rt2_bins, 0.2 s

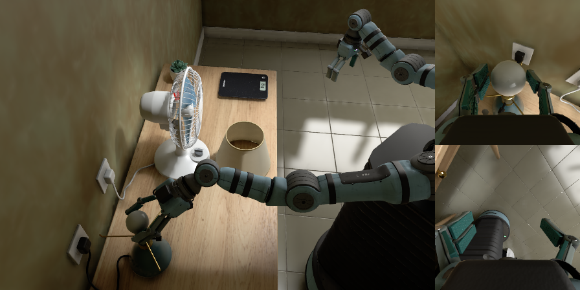R 553 -212 159, 0 0 -100, 0 -100 0, 120. L 454 784 226, 21 86 -46, 97 -24 0, 74. Camera 0 880 1047, 50 -40 -77, -63 -78 0

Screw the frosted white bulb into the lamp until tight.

0 128 128 128 128 128 128 0 129 127 129 134 127 136 138
